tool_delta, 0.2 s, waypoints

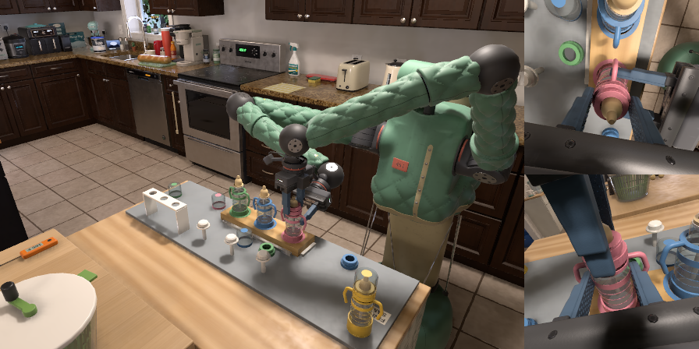R 91 618 941, -61 30 -74, -77 1 64, 48. L 84 576 936, 0 100 0, 72 0 70, 48. Base. Camera 721, -1 45 89, 100 1 0

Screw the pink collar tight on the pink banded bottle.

R500499500500499499490 L498499501501500594490 B499500500
